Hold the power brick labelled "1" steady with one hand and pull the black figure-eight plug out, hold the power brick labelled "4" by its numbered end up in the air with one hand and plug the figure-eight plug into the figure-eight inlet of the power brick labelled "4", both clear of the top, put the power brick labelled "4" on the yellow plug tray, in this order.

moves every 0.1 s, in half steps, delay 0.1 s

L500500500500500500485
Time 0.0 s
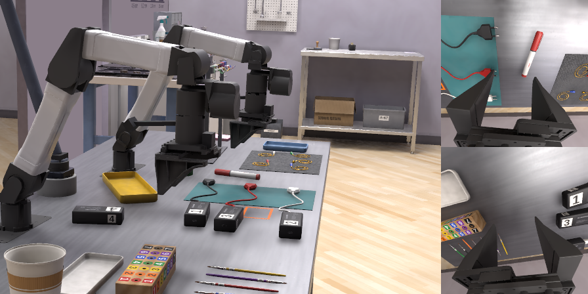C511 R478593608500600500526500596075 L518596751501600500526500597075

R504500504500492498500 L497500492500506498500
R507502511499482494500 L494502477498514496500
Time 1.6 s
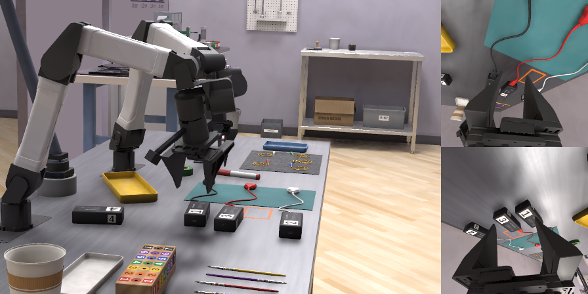C511 R492598633517592536409500542075 L500599695505590457599500512045

R520516540519440494500 L475524415486540500500
R516526534517450496500 L480534423490524501500
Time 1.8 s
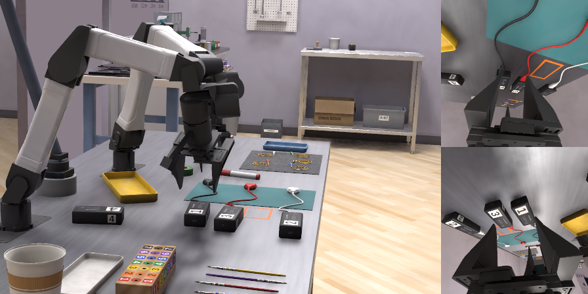C511 R494599636512590543404500527075 L498601688500588453600500500045

R510534523510466497500 L487534438496512500500
R505534513 L493530453
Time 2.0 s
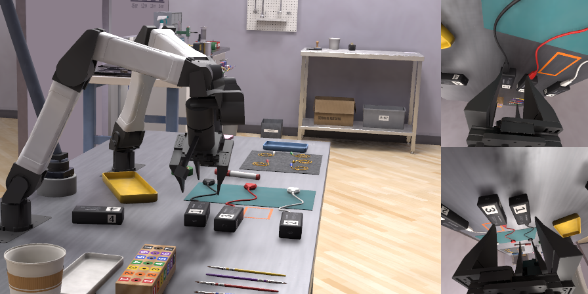C511 R495602639506587548401500512075 L497604681497587450600500494045

R502526504 L497520470
hold
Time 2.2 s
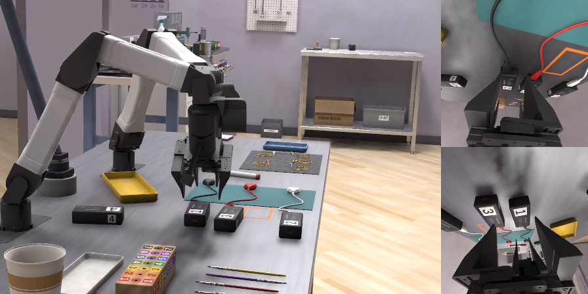C511 R495605640504587549400500508075 L496607677496587450600500492045

hold
hold
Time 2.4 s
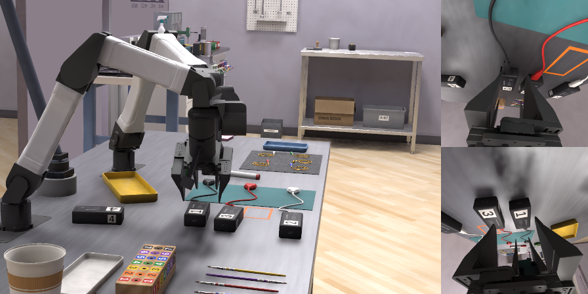C511 R495605640504587549400500508075 L496607676496587450600500492045

R492516519504500500500 L483514486491492505487
R482530536508500501500 L469530472485486510500
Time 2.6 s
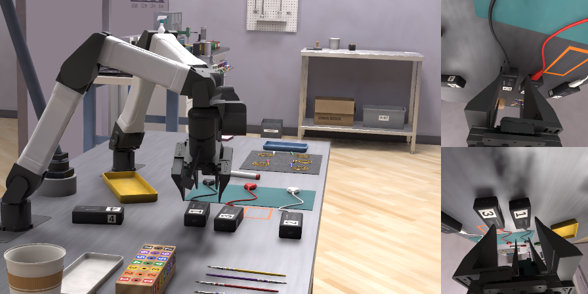C511 R495606641504587550400500508075 L495608675496586449600500493038

R482542536508502501500 L471540469487488509500
R491548523 L485540468
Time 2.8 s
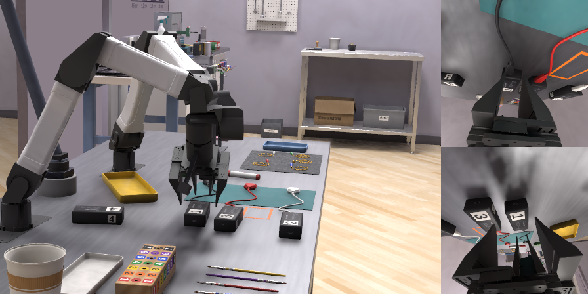C511 R493609644504585552400499508075 L493611673496584445600503497032

R496546514 L493536473
R497540506 L496532479
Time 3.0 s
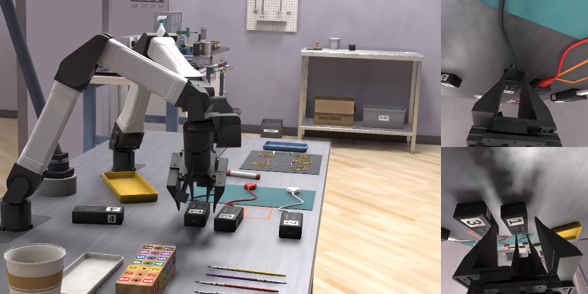C511 R493614646504585553400499509075 L492614670496583444600504498032

R498534502 L497520488
R498528502
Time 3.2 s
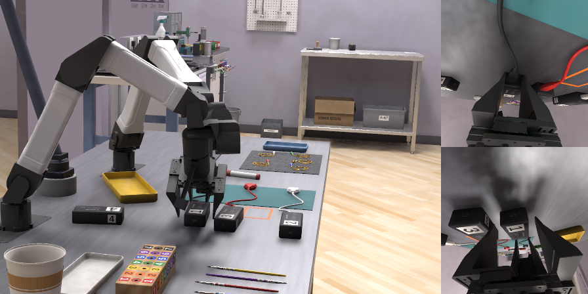C511 R492618646504585553400499509075 L491617669496583444600504498032

R500518502
hold
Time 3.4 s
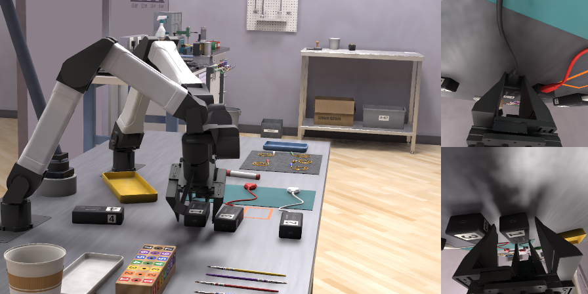C511 R492620646504585553400499509075 L491617668496583444600504498032

hold
R502502500502500498460 L500502498500500500468
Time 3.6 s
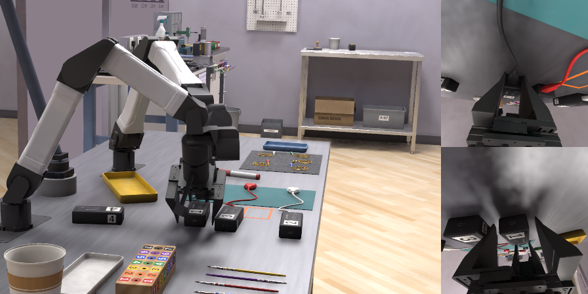C511 R492620646504585553400499509075 L491617668496583444600504498032

R502502500502500498460
R502502502500500500460
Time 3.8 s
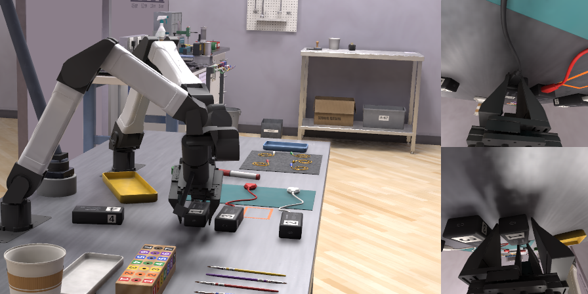C511 R492620646504585553400499509050 L491617668495583444600504498019

R500502502500500500490
R502500500500500500490
R500500500500500500490
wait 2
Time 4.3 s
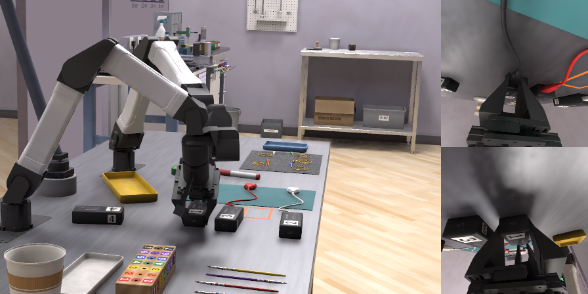C511 R492620646504585553400499509048 L491617668495583444600504498019

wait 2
R492512481494502503500 L498506522512498501500
R484524464485502506500 L493508544526496503500
R477534449479502510500 L487512563538496504500
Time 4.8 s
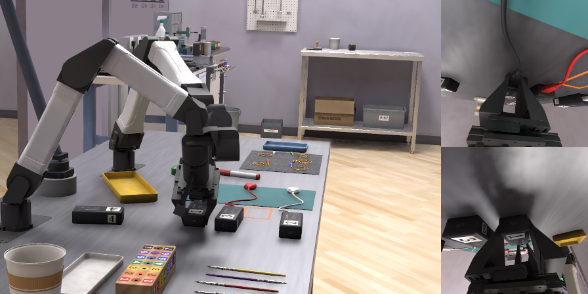C511 R492620646504585553400499509048 L491617669496583445600504498019

R471540436474502515500 L483514583547494507500
R468544426468502517500 L481514603555494508500
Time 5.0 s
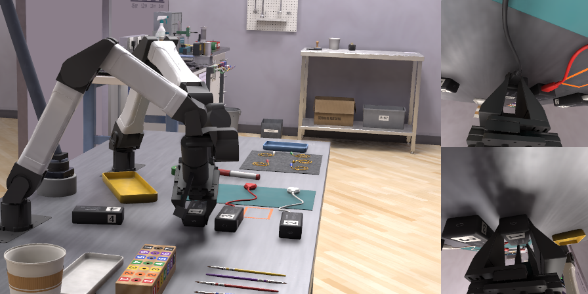C511 R492621645504584555400499509048 L491617670496586449600503499019

R465548416462502516500 L476514624565492509500
R466548406454502515500 L472514646573492512500
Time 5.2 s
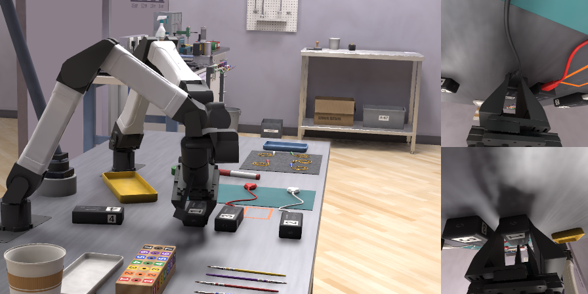C511 R491621645504583556400498509048 L491616670496587451600504499019

R463550393446502518500 L468516667581490513500
R461552379438502519500 L463516687589490514500
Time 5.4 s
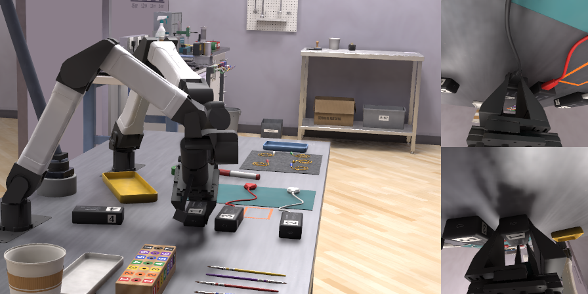C511 R491621645504582558400498509048 L491616670496589454600504499019

R456552366429502520500 L459516709597490515500
R454554352421502524500 L455514728605490516500
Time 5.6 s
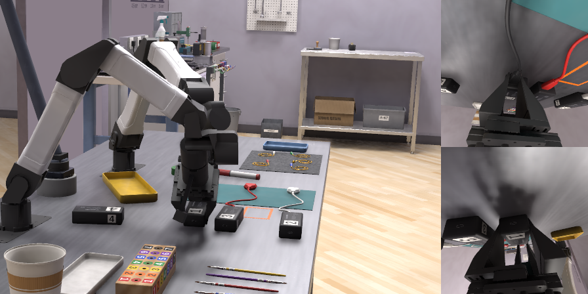C511 R491621644504581558400498509048 L491616671496590456600504499019

R451554342415502525500 L453512744613490516500
R451550342 L451510746
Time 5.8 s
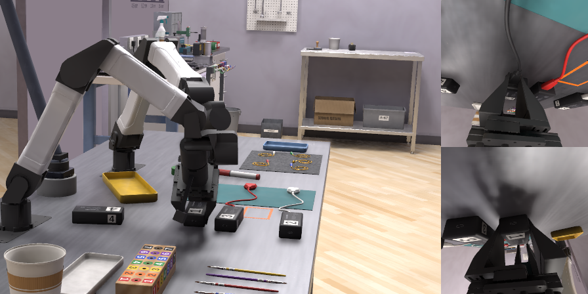C511 R491622644504581558400498509048 L491616672496590457600504500019

R451552342413500523500 L451508730605490518500
hold
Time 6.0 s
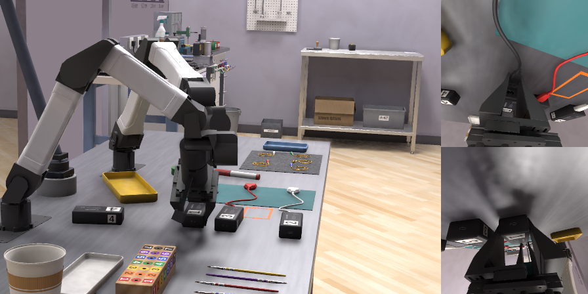C511 R490622641503584555400497509048 L489618688494598481600507505019

R458546367423502522500
L498494522
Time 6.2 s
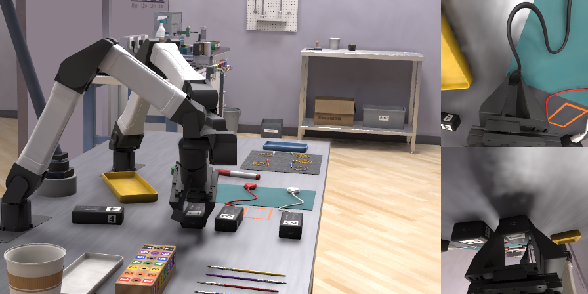C511 R490622641503584554401497510048 L485618700490599500599510508019

hold
R458544365
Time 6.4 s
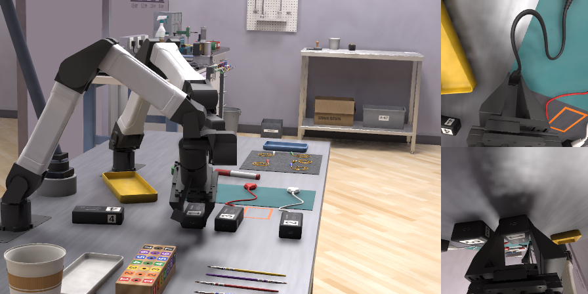C511 R490623641503584554401497510048 L485617702489599503599511508019

hold
R460542371427500520500 L502494504500502498500
R469528398442500516500 L503466506487508494500
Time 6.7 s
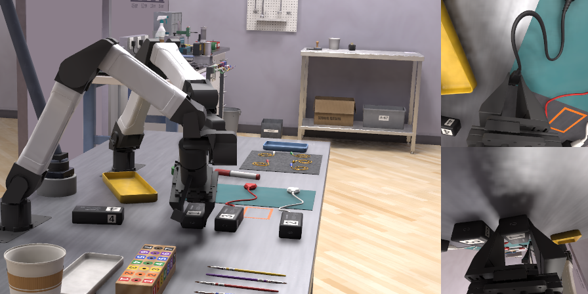C511 R490622641503584554401497510048 L485617702489599503599511508019

R481514432459500510500 L507436511471516493500
R494504463475500503500 L507432511455522491500
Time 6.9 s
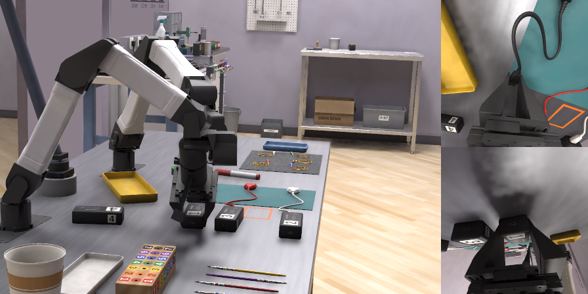C511 R491621641504584555400498509048 L485613703490600499599510505019

R499494490490500501500 L509446513445528492500
R501494492494500501500 L508464515438530495500
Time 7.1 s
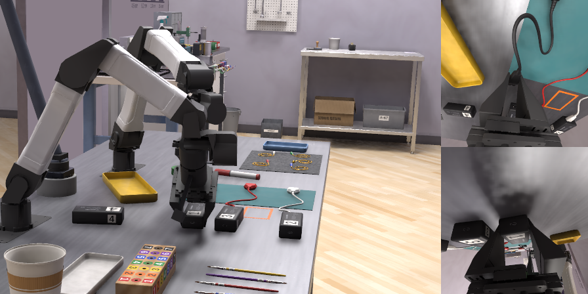C511 R491620642504583555400499509048 L486606704493598479600506493019

R499496492494500501527 L506472515438530497500
L503484508458520497500
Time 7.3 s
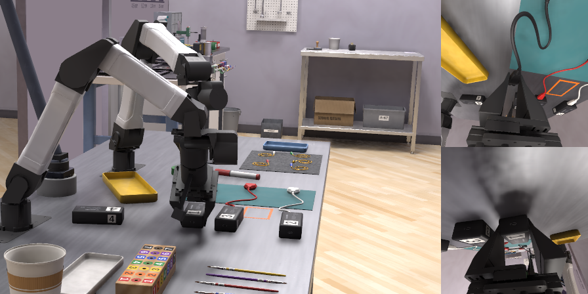C511 R491620642504583555400499509050 L486604705491593465599503485019

L504492504480510498500
hold
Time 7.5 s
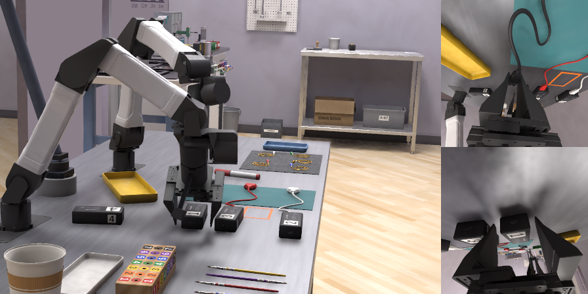C511 R491620641504584554400500509075 L487603706490588454598500479019

hold
hold
R498496496
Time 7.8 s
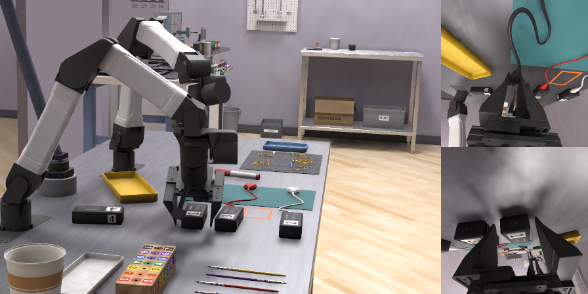C511 R491620641504584554400499509075 L487602706490588454598500478019

R498478496
R496456496496502500500
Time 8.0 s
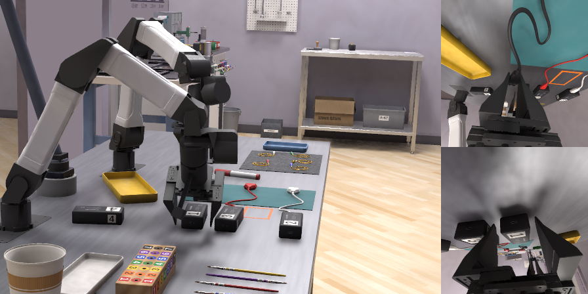C511 R491619641504584554400499509075 L487602706490588454598500478019

R488436497494510501500
R474430499492522501500
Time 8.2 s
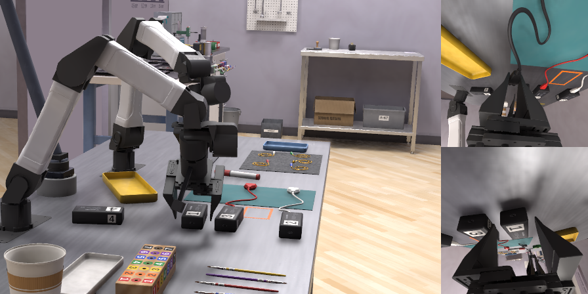C511 R491614641505585553400500509075 L487602706490588454598500478019

R453448503485540504500
R435472505479554506500
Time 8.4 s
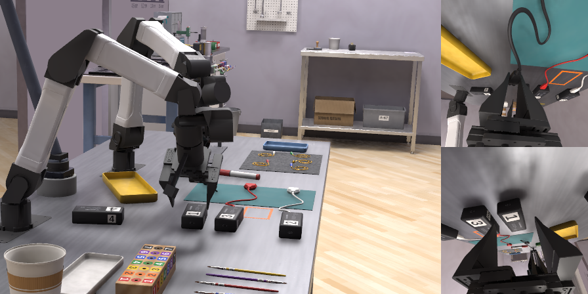C511 R488608641509586550402500517075 L487602706490588454598500478019

R425490508477564510500
R423494508477566512500
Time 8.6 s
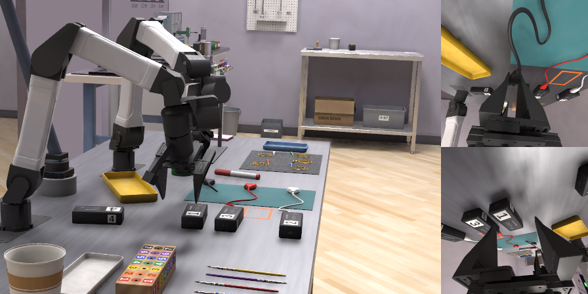C511 R482606641515590541407499535075 L487602706490588454598500478019

R421496507478566514500
R421496507480564514500
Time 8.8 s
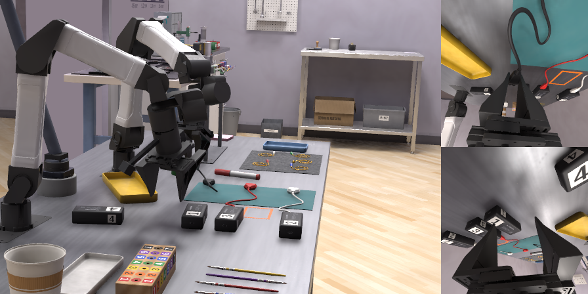C511 R475605642519593531416499555075 L487602706490588454598500478019

R419498507482566516500
R419498507482566518500
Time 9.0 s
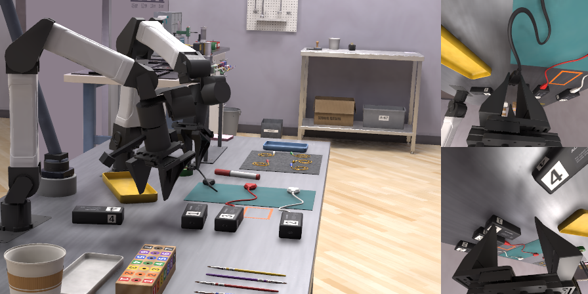C511 R465605643520596519433499575075 L487602706490588454598500478019

R417496507486566521500
R415496507487566523500
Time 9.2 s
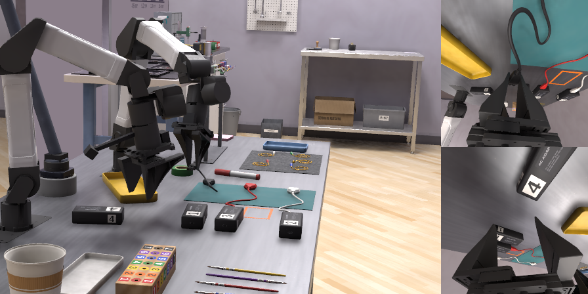C511 R460605643518598512446500584075 L487602706490588454598500478019

R413496507491566525500
R417496507493564523500
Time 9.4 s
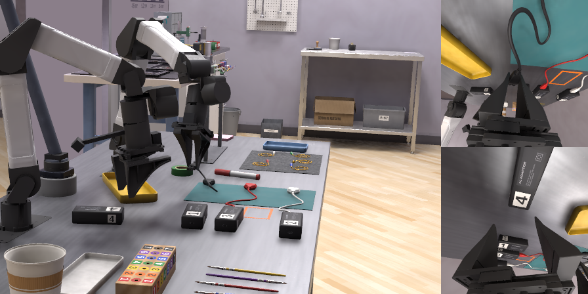C511 R450604644510599504471499596075 L487602706490588454598500478019

R431496507496554520500
R449496504496540514500
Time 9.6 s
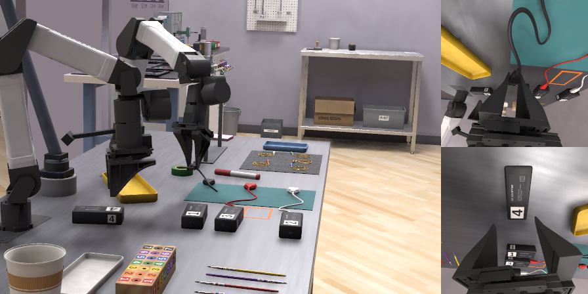C511 R444604645505600501485499599075 L487602706490588454598500478019

R472498503497522508500
hold
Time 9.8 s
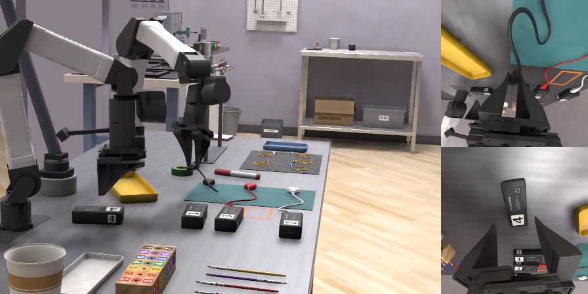C511 R440604645501600500497500600075 L487602706490588454598500478019

R496500500500502502500
hold
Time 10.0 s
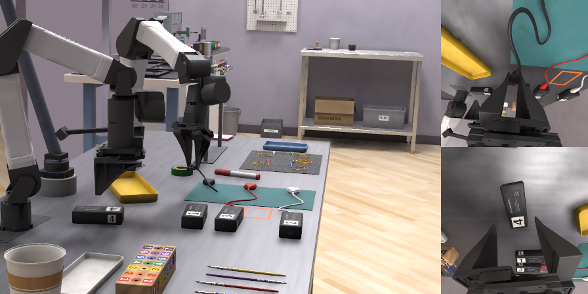C511 R439604645500600500499500600075 L487602706490588454598500478019

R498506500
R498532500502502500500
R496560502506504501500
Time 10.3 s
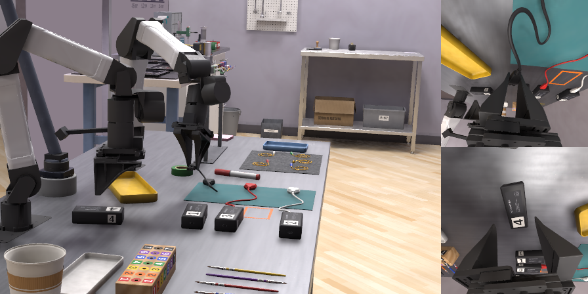C511 R439604645500600500499500600075 L487602706490588454598500478019

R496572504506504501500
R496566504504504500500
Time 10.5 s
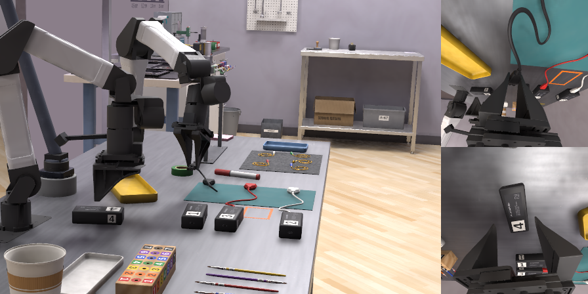C511 R438609645500600501500499600075 L487602706490588454598500478019

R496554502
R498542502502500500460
